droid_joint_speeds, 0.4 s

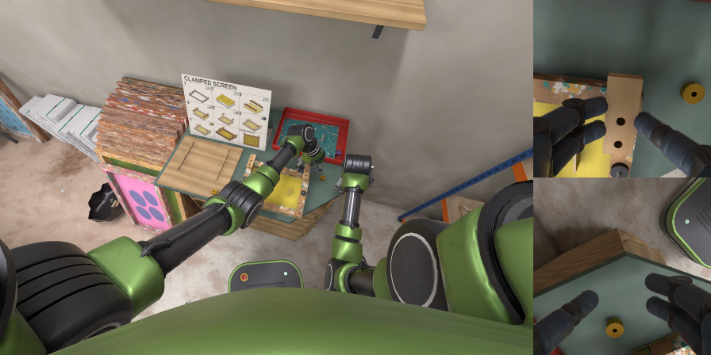R joints 17 -5 113 -15 -73 -157, 457 -363 78, -4 3 -100, -76 65 5, 40, tips 0 -29 145, 12 28 146, -12 28 147. L joints -39 40 47 37 -75 105, 537 -226 73, 1 3 -100, -32 -95 -3, 22, tips 0 19 144, 12 -20 146, -12 -20 146. Torso joints 712. Base. Head -5 62. Camera 99 -8 859, 47 -4 -88, -8 -100 0

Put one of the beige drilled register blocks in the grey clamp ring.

[0.01, 0.00, 0.00, 0.04, 0.01, -0.08, 0.68, 0.000, 0.000, 0.000, 0.000, 0.000, 0.000, 0.000, 0.000, 0.000, -0.01, 0.05, -0.14, 0.02, 0.06, -0.07, 0.94, 0.000, 0.000, 0.000, 0.000, 0.000, 0.000, 0.000, 0.000, 0.000, 0.000, 0.000, 0.000, 0.000, 0.00, 0.00]
